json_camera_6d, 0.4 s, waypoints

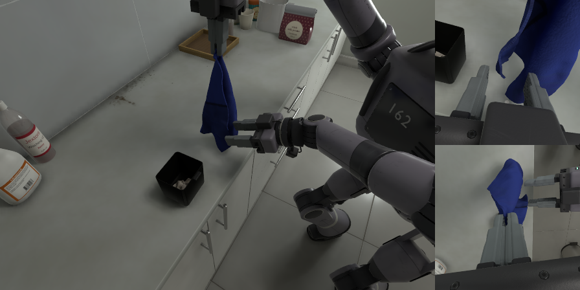R 2 -211 536, 2 66 75, 90 32 -30, 4. L 46 -32 657, -83 -2 56, 40 -72 57, 47. Camera 599, -4 -65 -76
{"right": {"position": [0.002, -0.211, 0.536], "rotation": [0.440, -0.681, 0.585, 0.898, 0.323, -0.300], "gripper": 0.004}, "left": {"position": [0.046, -0.032, 0.657], "rotation": [-0.393, -0.697, -0.600, 0.400, -0.717, 0.571], "gripper": 0.047}}

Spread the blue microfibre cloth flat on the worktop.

{"right": {"position": [0.002, -0.211, 0.535], "rotation": [0.442, -0.680, 0.585, 0.897, 0.324, -0.302], "gripper": 0.000}, "left": {"position": [0.028, -0.031, 0.669], "rotation": [-0.388, -0.698, -0.602, 0.402, -0.716, 0.571], "gripper": 0.047}}
